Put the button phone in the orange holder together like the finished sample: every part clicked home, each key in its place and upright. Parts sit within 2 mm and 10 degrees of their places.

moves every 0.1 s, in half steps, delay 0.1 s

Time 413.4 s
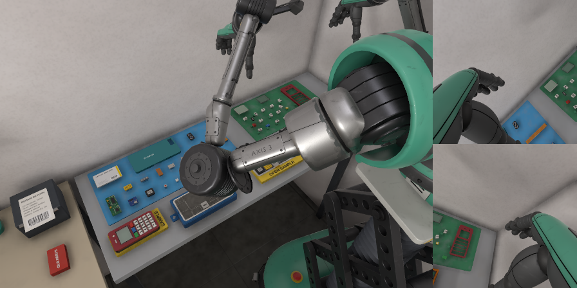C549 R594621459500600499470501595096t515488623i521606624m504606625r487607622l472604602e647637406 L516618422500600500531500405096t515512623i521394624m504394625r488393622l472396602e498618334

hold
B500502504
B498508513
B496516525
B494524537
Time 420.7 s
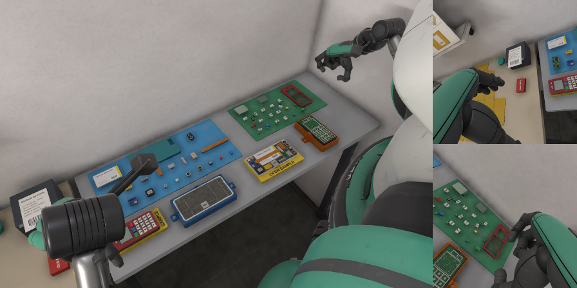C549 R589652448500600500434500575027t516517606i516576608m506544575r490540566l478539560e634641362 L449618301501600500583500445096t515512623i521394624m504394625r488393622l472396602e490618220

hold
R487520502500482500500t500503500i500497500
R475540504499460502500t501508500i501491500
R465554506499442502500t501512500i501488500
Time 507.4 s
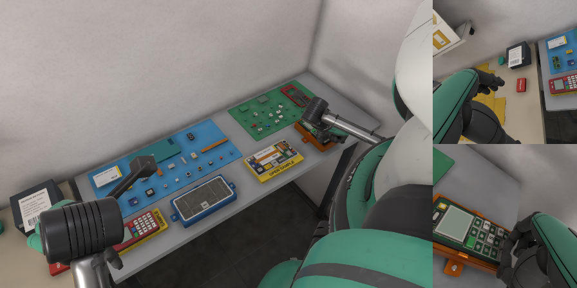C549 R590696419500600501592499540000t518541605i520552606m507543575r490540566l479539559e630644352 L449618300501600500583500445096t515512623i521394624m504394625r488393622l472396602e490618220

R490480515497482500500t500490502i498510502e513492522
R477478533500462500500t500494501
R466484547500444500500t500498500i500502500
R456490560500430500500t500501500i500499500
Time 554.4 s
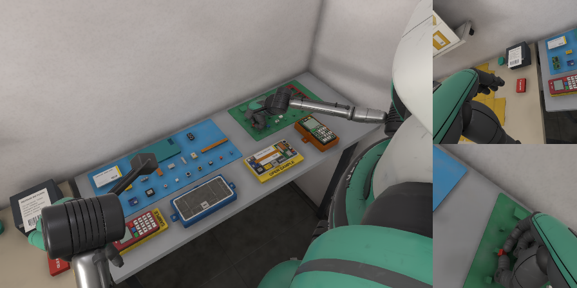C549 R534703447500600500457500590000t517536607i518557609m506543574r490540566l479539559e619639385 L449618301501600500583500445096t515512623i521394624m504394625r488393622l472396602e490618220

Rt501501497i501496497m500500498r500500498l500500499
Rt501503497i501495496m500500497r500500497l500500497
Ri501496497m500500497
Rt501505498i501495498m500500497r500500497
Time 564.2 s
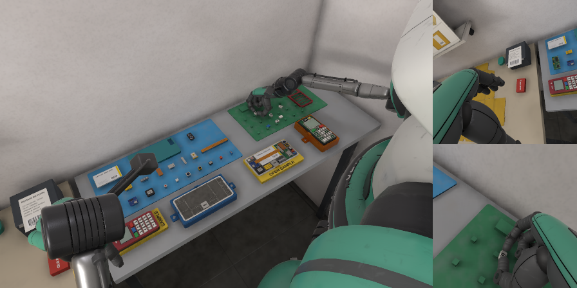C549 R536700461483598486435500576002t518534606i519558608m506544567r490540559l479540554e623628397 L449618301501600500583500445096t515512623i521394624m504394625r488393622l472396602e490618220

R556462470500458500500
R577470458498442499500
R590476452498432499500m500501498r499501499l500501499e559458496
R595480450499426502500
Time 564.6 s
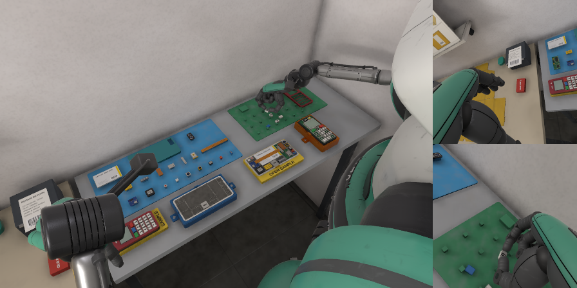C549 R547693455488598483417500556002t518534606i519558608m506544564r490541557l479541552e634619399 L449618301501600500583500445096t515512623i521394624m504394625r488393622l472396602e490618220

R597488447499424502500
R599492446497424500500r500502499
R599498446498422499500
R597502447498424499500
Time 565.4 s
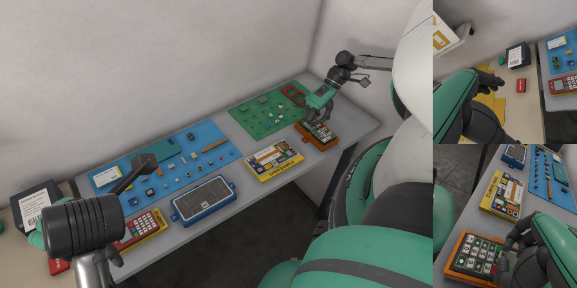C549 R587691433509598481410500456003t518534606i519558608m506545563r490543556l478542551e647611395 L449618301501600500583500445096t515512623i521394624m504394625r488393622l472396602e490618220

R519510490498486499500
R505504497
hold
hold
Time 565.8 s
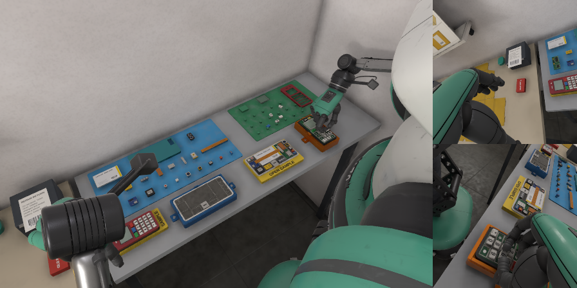C549 R592694430512598482416501445003t518534606i519558608m506545563r490543556l478542551e647611395 L449618301501600500583500445096t515512623i521394624m504394625r488393622l472396602e490618220

R503502500498496499500
R504506501498494499500
R503506503
R500506500t501504499i500496498
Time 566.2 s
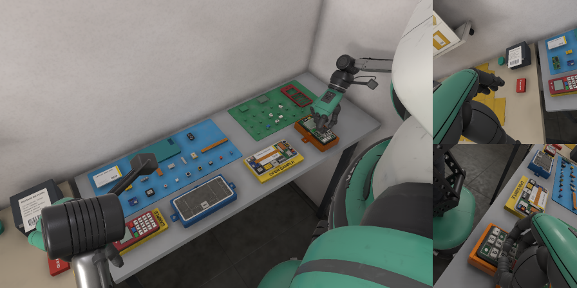C549 R592695431513597482418501443003t518534606i519558608m506545563r490543556l478542551e646611396 L449618301501600500583500445096t515512623i521394624m504394625r488393622l472396602e490618220

Rt500501499i500499499
R500500500t500499500i500501500
Ri500502500
Rt500498500
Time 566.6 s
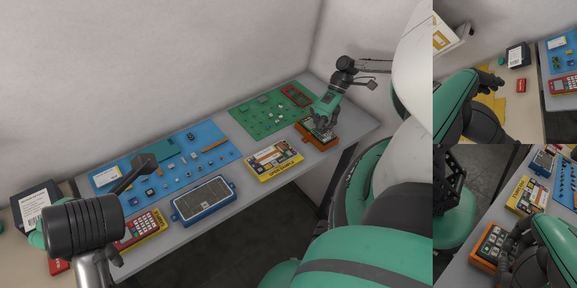C549 R592695431514597482418501443003t518533606i519559608m506545563r490543556l478542551e645611396 L449618301501600500583500445096t515512623i521394624m504394625r488393622l472396602e490618220

Rt500499500i500503500m500499504r500499502l500499502
Ri500502500m500500506r500500504l500499503
R500496500t500501500m500500506r500499504l501497504
R500494500t500503500i500497500m500500508r500498508l501498507
R501496498t500505500i500495500m500499506
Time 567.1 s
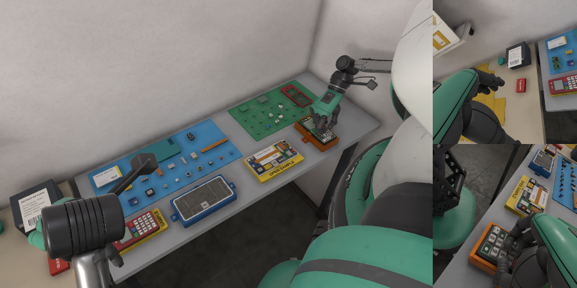C549 R592695431514597482418501443006t518532606i519562608m506544568r490542559l478540554e646611396 L449618301501600500583500445096t515512623i521394624m504394625r488393622l472396602e490618220

R501498496i500495500
R501498496i500495499
R501500496i501495499
R501506498t500501500i501495500
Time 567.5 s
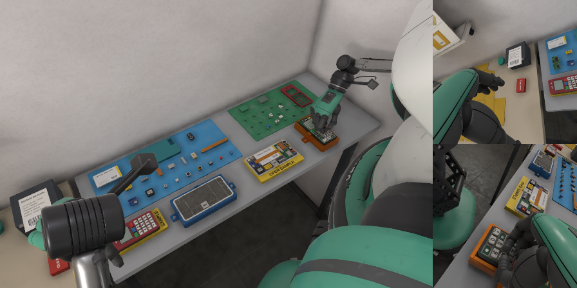C549 R592694430514597482418501443000t518537606i519556608m506543574r490540566l479539560e646611396 L449618301501600500583500445096t515512623i521394624m504394625r488393622l472396602e490618220

R501512498t500502500
R500516500500508500500t500503500i500498500
R501522498501516498500t500503501
R504528498
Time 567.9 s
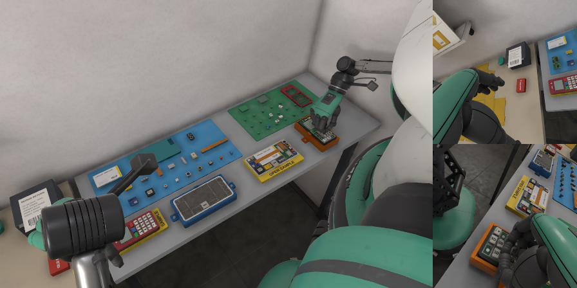C549 R592696430513597482417501445000t518539605i520551607m506543574r490540566l479539560e646612395 L449618301501600500583500445096t515512623i521394624m504394625r488393622l472396602e490618221

R507532495498504499500
R507534495
hold
Rt499498502
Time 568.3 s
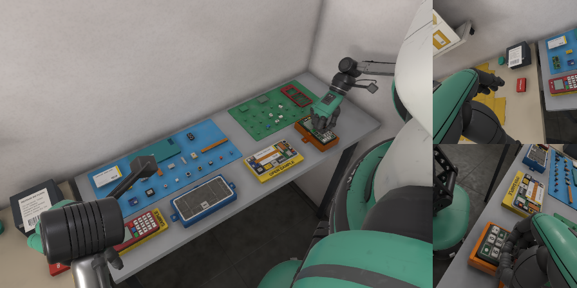C549 R592696430512598482414501449000t518540604i520551605m506543574r490540566l479539560e646612394 L449618300501600500583500445096t515512623i521394624m504394625r488393622l472396602e490618220

Rt500499501l500500499
R508528494t500500501i500500501m500500498r500500499
R508508494t500500502i499502502m500500499
R503488497498504499500t500498503i499506503r500499500
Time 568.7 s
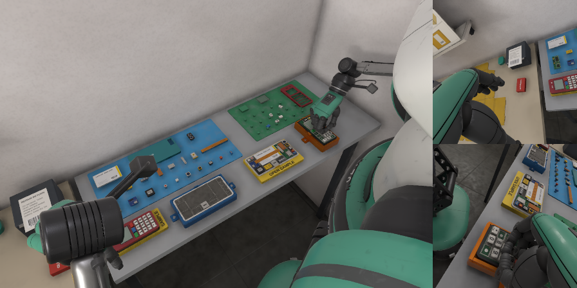C549 R592696430512598482414501449000t518538603i520550605m506543573r490540565l479539559e646612394 L449618300501600500583500445096t515512623i521394624m504394625r488393622l472396602e490618220

R478476507502516501500t500494503i498510503m500500501r500500501l500500501
R449474519507532504500i499509501e508494494
R420484528513550503500m500500501e502502494
R395492538516564503500t500498500
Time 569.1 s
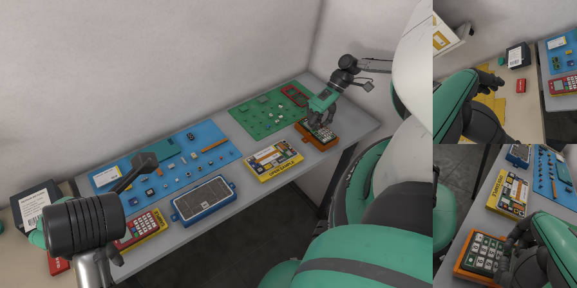C549 R585693433508598483406501465003t518534606i518560608m506543574r490540566l478539560e648611393 L449618301500600500583500445096t515512623i521394624m504394625r488393622l472396602e489618221

R379502543517572502500
R378508545518574500500
R388512540518568500500
R404516533517558502500
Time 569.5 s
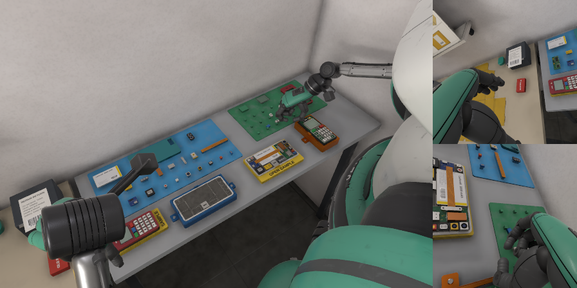C549 R560694442502600493401503516005t518532606i518561608m506543574r490540566l478539560e645614395 L449618301500600500583500445096t515512623i521394624m504394625r488393622l472396602e490618220

R429524523513540501500
R456526514508526499500
R479518508
hold
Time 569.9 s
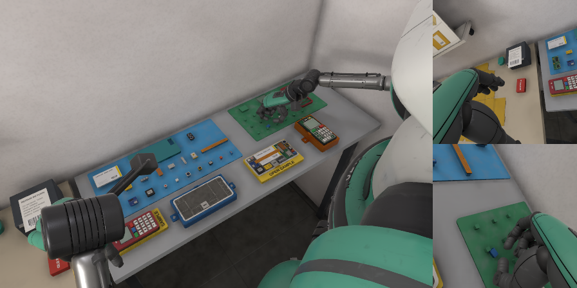C549 R547699447501600499409501542005t518532606i518561608m506543574r490540566l478539560e636621396 L449618301501600500583500445096t515512623i521394624m504394625r488393622l472396602e490618220

R500502500502500501500
hold
hold
R497508492500502500500
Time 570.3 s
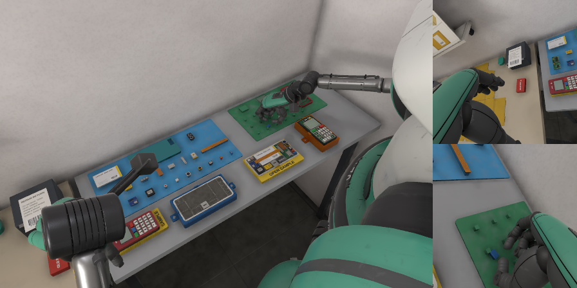C549 R547699447501600500409500542005t518532606i518561608m506543574r490540566l478539560e635622396 L449618301501600500583500445096t515512623i521394624m504394625r488393622l472396602e490618220

R493518486500504500500
R496520489
R498516496
hold
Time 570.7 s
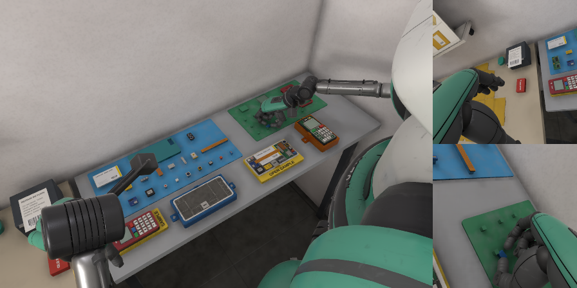C549 R546702445501600500410500543005t518532606i518561608m506543574r490540566l478539560e634624394 L449618301501600500583500445096t515512623i521394624m504394625r488393622l472396602e490618220

R500502500
hold
Rt500505500i500495500
hold
Ri500495500
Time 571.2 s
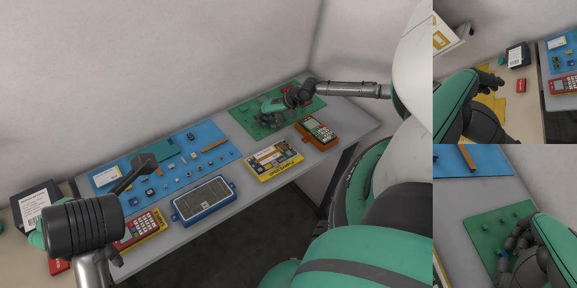C549 R546703445501600500410500543000t518536606i518558608m506543574r490540566l478539560e634625394 L449618301501600500583500445096t515512623i521394624m504394625r488393622l472396602e490618220

Ri501495500
Rt500498499i500499499
Rt501501498i501497498m500500498r500500498l501501498
Rt501503497i501496497m500500497r500500497
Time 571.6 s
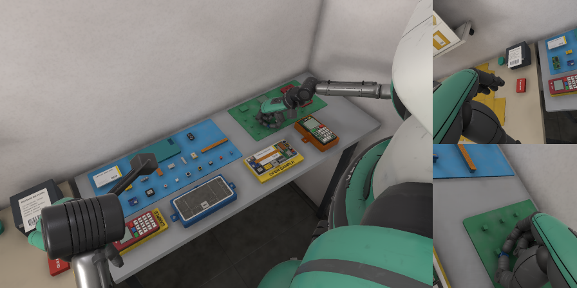C549 R546703445501600500410500543000t518535606i519556608m506543574r490540566l478539560e634625394 L449618301501600500583500445096t515512623i521394624m504394625r488393622l472396602e490618220

Rm500500497l501501497
Rt500505498i501495498m500500497r500500497l501500497
Rm500500497r500500497
Rm500500497r500500497l500500498
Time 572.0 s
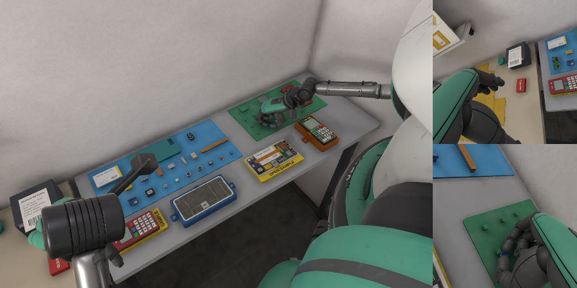C549 R546703445501600500410500543000t518535606i519556608m506543570r490540562l479540556e634625394 L449618301501600500583500445096t515512623i521394624m504394625r488393622l472396602e490618220

Rm500500497r500500497l500500498
Rm500500497l500500498
R500494500m500500497r500501497l500501498
R500484500
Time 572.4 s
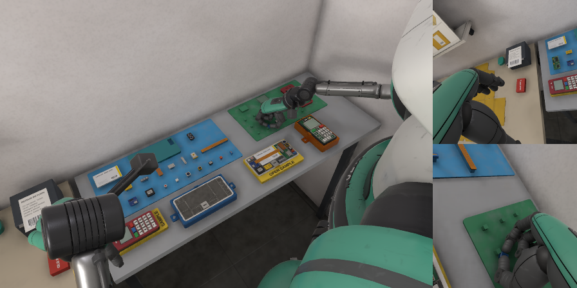C549 R546703445501600500410500543000t517535606i519556608m506544566r490540559l479540554e634625394 L449618301501600500583500445096t515512623i521394624m504394625r488393622l472396602e490618220

R510472498500506500500m500501497l500501498
R527462494500512500500r499501498
R550460485500522500500
R575466478499536502500e566492441
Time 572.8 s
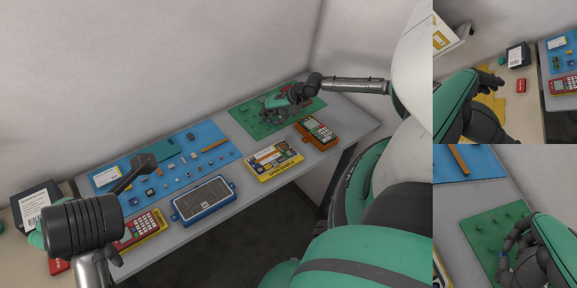C549 R549696444500600501413500549000t517535606i519556608m507544563r490541557l478541552e638622393 L449618301501600500583500445096t515512623i521394624m504394625r488393622l472396602e490618220

R596476473499546502500r500502499l500501499e568506408
R610486472500550500500
R608494475501550498500
R596502475500546497500
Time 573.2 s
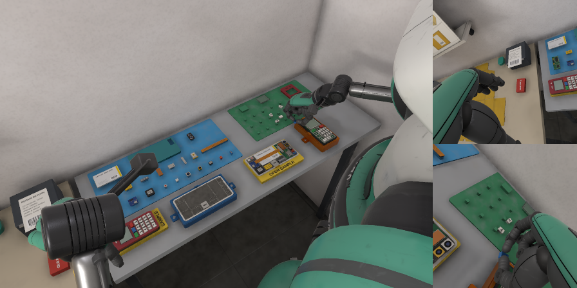C549 R570692438499600500433499575000t517535606i519556608m507545563r490543556l478542551e652622376 L449618301501600500583500445096t515512623i521394624m504394625r488393622l472396602e490618220

R577508480498536499500
R554514487498526499500
R532512491500516500500
hold
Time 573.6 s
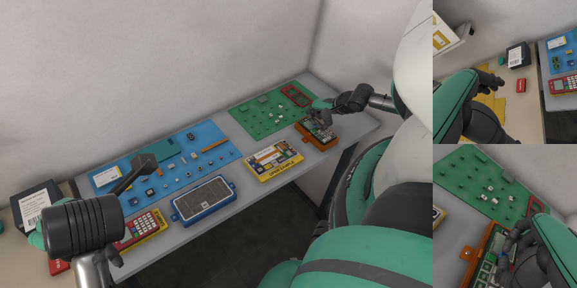C549 R585694434499600500454500589000t517535606i519556608m507545563r490543556l478542551e657624356 L449618301501600500583500445096t515512623i521394624m504394625r488393622l472396602e490618220

R503502500
hold
hold
R498504499500494497500
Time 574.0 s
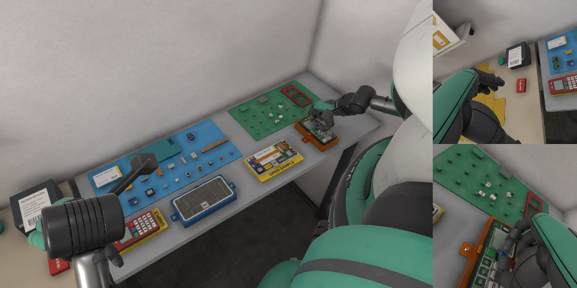C549 R586694434499600500455500589000t517535606i519556608m507545563r490543556l478542551e657624356 L449618301501600500583500445096t515512623i521394624m504394625r488393622l472396602e490618220

R500508497500490497500
R501510498498492499500
R500508500t501504498i500496498
Rt500501499i500499499
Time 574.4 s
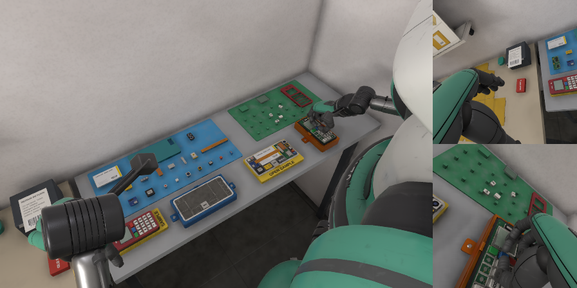C549 R586696434501600500450501587000t517535606i519556608m507545563r490543556l478542551e657623358 L449618301501600500583500445096t515512623i521394624m504394625r488393622l472396602e490618220

Rt500499500i500501500
Rt500498500i500502500
hold
Rt500499500i500503500m500499504r500499502l500499501
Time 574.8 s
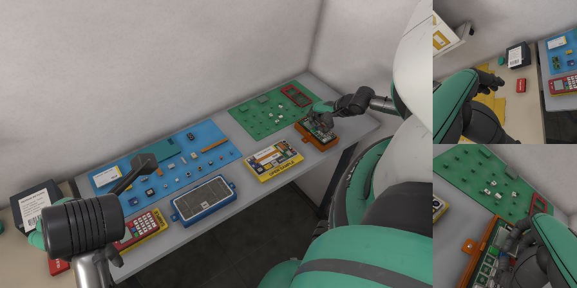C549 R585696434501600500450501587002t517534606i519557608m507545563r490543556l478542551e657623358 L449618301501600500583500445096t515512623i521394624m504394625r488393622l472396602e490618220

R500498500t500501500i499502500m500499507r500498506l501498505
R500494500m500498507r500498504l500498504
R500488500500502500500t500502500i500497500m500500508r500498508l501498508
R500490500500514500500t500505500i500495500r500499506
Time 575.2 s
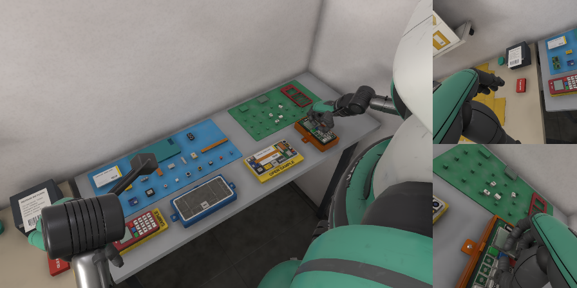C549 R585695434501600500451501587001t517535606i518559608m507543571r490541561l478539556e657623358 L449618301501600500583500445096t515512623i521394624m504394625r488393622l472396602e490618220

R500496500500530500500
R500500500501554498500i500495500l500500501
R500500500501574498500i501496500
R498498499500584500500t500501500e412570457
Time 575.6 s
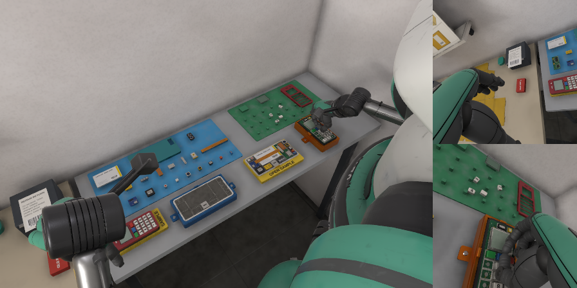C549 R586694434501600500478501597000t517539606i519554608m507543574r490540566l479539560e651630351 L449618301500600500583500445096t515512623i521394624m504394625r488393622l472396602e490618220

R498498499500588500500t500503500e435546501
R499500502501588498500t500504500e440536522
R500500503501588498500t500499500i500499499e437532535
R500500500498588499500t500501499i500496498m500500498r500500499l501500499e433530540
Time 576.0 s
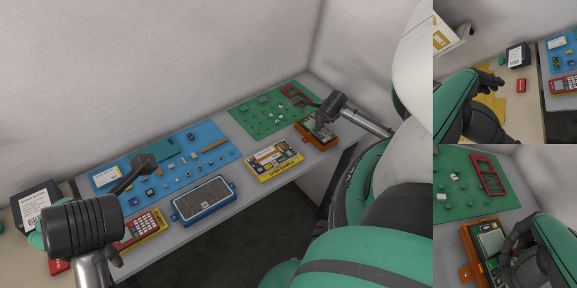C549 R585694434500600500548500588000t517540607i519552609m507543574r490540566l478539560e632643349 L449618301500600500583500445096t515512623i521394624m504394625r488393622l472396602e490618220

R501500498500584497500m500500497r500500497l501500497e435526544
R504502495500566497500t501503498i501496498m500500497
R507504492498542499500t501502499m500500497r500500497e474508517
R505508494500520500500i500498499m500500497r500501498l500501498e500498516
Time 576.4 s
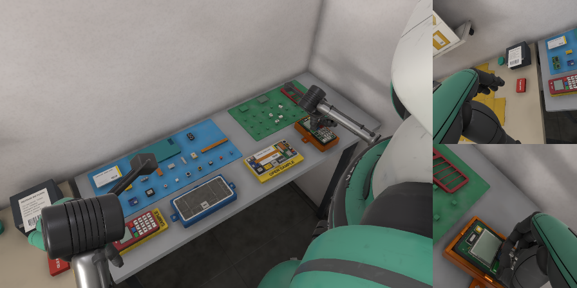C549 R586695433501600500582499557000t517540606i520551608m507544571r490540563l479539557e623647354 L449618301501600500583500445096t515512623i521394624m504394625r488393622l472396602e490618220

R504514498500508500500t500502499r500501498e507496514
R503518500500510500500m500500498e495500509
R501524498498514499500t500503499i500497499
R500530497498510499500t501506498i501496498m500500498r500501498l500501498
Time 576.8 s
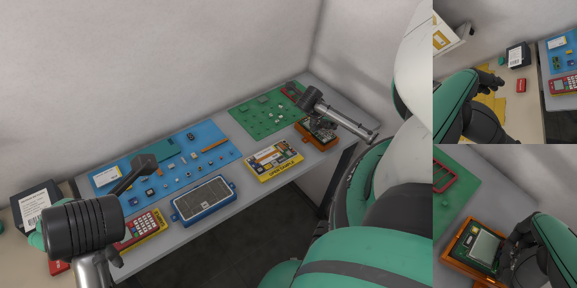C549 R586696433501600501587499549000t517539605i519550607m507544569r490541561l479540556e622647357 L449618300500600500583500445096t515512623i521394624m504394625r488393622l472396602e490618220

R503534497497504500500m500500497r500500497
R503534497l500501498
Rt501505500m500500497r500501497l500501498
hold
hold
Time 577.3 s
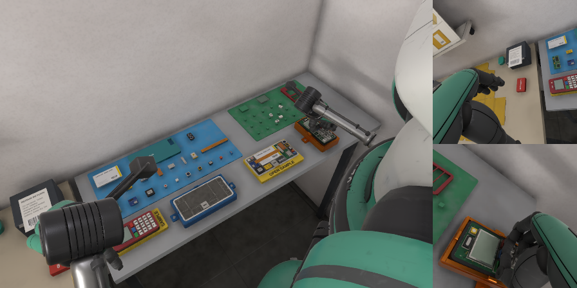C549 R586697433501600502589498546000t517539604i520550605m507544565r490542558l478541553e620647357 L449618300501600501583500445096t515512623i521394624m504394625r488393622l472396602e490618220

R501510498i500497500m500501500l500500499
R499490502t500501501i499502502m500500504r500499502l500500501
R481482513496498499500t500495502i499508502m499501507r500498507l501498505
R458478530498496499500t500493501i498510501r500499505l501498507
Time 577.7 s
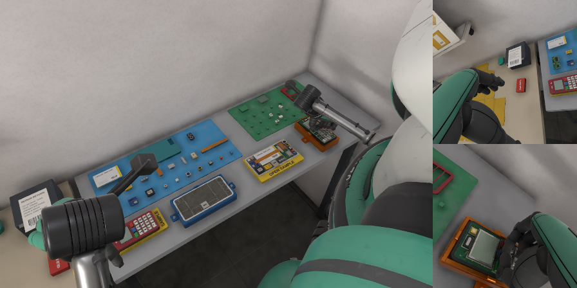C549 R585695434501600500589499546000t517539605i519553607m507544568r490541559l478541553e619648358 L449618301501600500583500445096t515512623i521394624m504394625r488393622l472396602e490618221

R435484544500492500500m500500505r500499503
R416492556500490500500m500499504r500500502l500499503e438496565
R408502565500490500500
R405508568500490500500r500500502
